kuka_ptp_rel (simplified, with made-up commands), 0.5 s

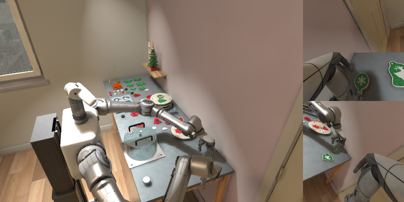R joints 30 84 -19 125 78 -66 23, 575 -382 1032, 0 0 -100, 91 42 0, 44, tips 12 9 134, 16 92 136, 7 47 80, -11 44 71. L joints 75 17 -74 64 64 -48 24, 779 -93 862, -1 0 -100, -74 68 1, 44, tips 12 -10 134, 16 -92 135, 7 -47 80, -11 -44 71. Torso joints 692. Base. Camera 150 -854 1845, 27 81 -52, 94 -33 -3

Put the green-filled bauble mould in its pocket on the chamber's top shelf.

L: PTP_REL {A1 0.68, A2 -2.77, A3 0.03, A4 -4.50, A5 1.40, A6 0.69, A7 -2.30}
L: GRIP(43.7)
